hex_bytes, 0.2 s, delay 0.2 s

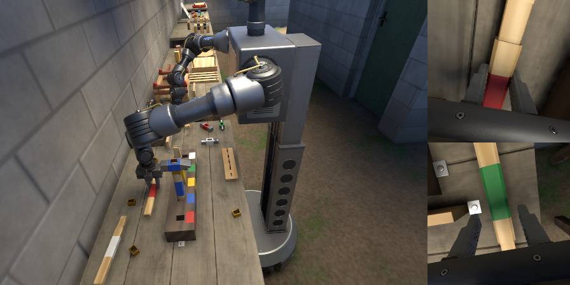R -300 766 1273, -26 96 -3, -10 0 99, 52. L -322 798 752, 0 100 1, 100 0 3, 29. Base. Camera 818, -3 59 80, 100 5 0

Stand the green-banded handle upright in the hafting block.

8008008008008008008647BD7DA62B80299D801FFF800800800
